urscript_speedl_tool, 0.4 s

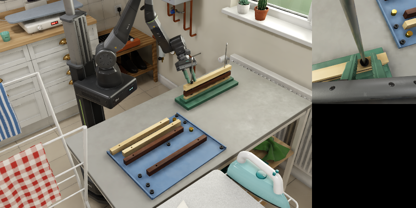R 158 1000 1534, 30 74 -60, -90 0 -44, 27. Base. Camera 1146, -2 60 80, 100 4 0

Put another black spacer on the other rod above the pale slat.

speedl(in_tool([-0.014, 0.002, -0.026, 0.00, 0.00, 0.00]), a=5)
rq_move(193)
set_base([0.000, 0.000, 0.000])
